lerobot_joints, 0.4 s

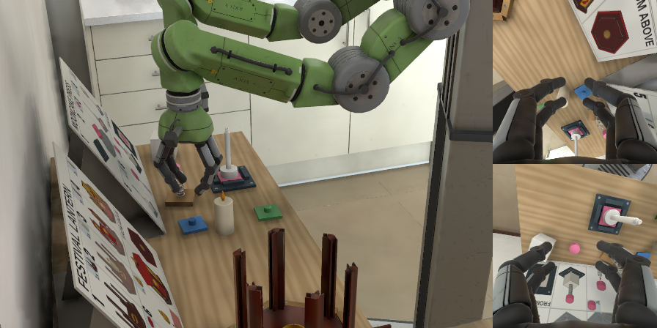R joints -19 -3 50 62 126 140 19, 495 -54 154, -1 0 -100, -59 80 1, 67, tips 19 -42 147, 18 41 146, -18 42 146, -18 -42 146. L joints 15 -30 62 78 124 142 -75, 404 285 151, 0 0 -100, 100 -8 0, 27, tips 18 21 146, 18 -22 146, -18 -21 146, -18 21 146. Torso joints 813. Base. Camera 108 1306 721, 16 -88 -45, -99 -17 -3
{"right_j1.pos": -18.9, "right_j2.pos": -3.5, "right_j3.pos": 50.4, "right_j4.pos": 61.7, "right_j5.pos": 126.4, "right_j6.pos": 140.0, "right_j7.pos": 18.6, "right_grip.pos": 53, "right_thumb_x.pos": 18.5, "right_thumb_y.pos": -41.9, "right_thumb_z.pos": 146.5, "right_index_x.pos": 18.4, "right_index_y.pos": 41.2, "right_index_z.pos": 146.2, "right_middle_x.pos": -18.4, "right_middle_y.pos": 41.6, "right_middle_z.pos": 146.5, "right_ring_x.pos": -18.4, "right_ring_y.pos": -41.5, "right_ring_z.pos": 146.5, "left_j1.pos": 15.2, "left_j2.pos": -30.4, "left_j3.pos": 62.4, "left_j4.pos": 78.4, "left_j5.pos": 124.4, "left_j6.pos": 142.5, "left_j7.pos": -75.5, "left_grip.pos": 21, "left_thumb_x.pos": 18.4, "left_thumb_y.pos": 21.2, "left_thumb_z.pos": 146.2, "left_index_x.pos": 18.4, "left_index_y.pos": -21.8, "left_index_z.pos": 146.1, "left_middle_x.pos": -18.4, "left_middle_y.pos": -21.3, "left_middle_z.pos": 146.3, "left_ring_x.pos": -18.4, "left_ring_y.pos": 21.3, "left_ring_z.pos": 146.3, "t1.pos": 813.3, "forward.pos": 0.0, "left.pos": 0.0, "turn_left.pos": 0.0}

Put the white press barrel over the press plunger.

{"right_j1.pos": -10.3, "right_j2.pos": 14.7, "right_j3.pos": 29.9, "right_j4.pos": 55.3, "right_j5.pos": 137.0, "right_j6.pos": 123.8, "right_j7.pos": 47.3, "right_grip.pos": 54, "right_thumb_x.pos": 18.5, "right_thumb_y.pos": -42.2, "right_thumb_z.pos": 146.4, "right_index_x.pos": 18.4, "right_index_y.pos": 41.5, "right_index_z.pos": 146.3, "right_middle_x.pos": -18.4, "right_middle_y.pos": 41.5, "right_middle_z.pos": 146.5, "right_ring_x.pos": -18.4, "right_ring_y.pos": -41.3, "right_ring_z.pos": 146.5, "left_j1.pos": 15.3, "left_j2.pos": -30.6, "left_j3.pos": 62.5, "left_j4.pos": 78.4, "left_j5.pos": 124.3, "left_j6.pos": 142.5, "left_j7.pos": -75.6, "left_grip.pos": 21, "left_thumb_x.pos": 18.4, "left_thumb_y.pos": 20.7, "left_thumb_z.pos": 146.1, "left_index_x.pos": 18.4, "left_index_y.pos": -22.2, "left_index_z.pos": 146.1, "left_middle_x.pos": -18.4, "left_middle_y.pos": -21.4, "left_middle_z.pos": 146.3, "left_ring_x.pos": -18.4, "left_ring_y.pos": 21.4, "left_ring_z.pos": 146.3, "t1.pos": 813.3, "forward.pos": 0.0, "left.pos": 0.0, "turn_left.pos": 0.0}
